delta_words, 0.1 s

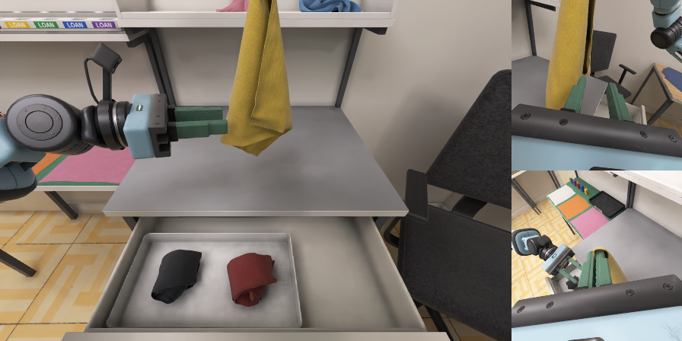R 17 -16 367, -72 57 39, 47 0 88, 2. L -62 165 304, 95 11 29, 30 0 -96, 34. Base. Head 0 42. Camera 522, 0 67 74, 100 0 0

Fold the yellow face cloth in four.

R right 0 close 2 L right 10 down 1 away 4
